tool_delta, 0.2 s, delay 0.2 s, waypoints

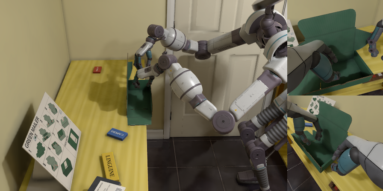R -4 963 1897, 10 96 -25, -89 -3 -46, 11, tips 22 44 151, 30 74 153, 6 77 154. L -13 982 1727, -9 93 36, 99 6 10, 36, tips 21 -29 153, 30 -86 155, 6 -86 154. Base. Camera 1902, -1 52 85, 100 1 0

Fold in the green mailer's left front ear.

R538526516507487468508t499494502i500504502m500500500 L437515477499500501501t500500500i500500500m500500500 B501500500
